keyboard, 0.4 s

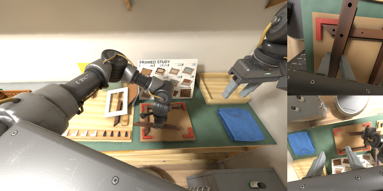R 296 301 243, 0 100 0, -100 0 -8, 50. L 78 669 300, -1 100 0, 11 0 99, 23. Base. Head 20 52. Camera 763, 0 79 62, 100 0 0

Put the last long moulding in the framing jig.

L> d56 f23 s26 q7 x23
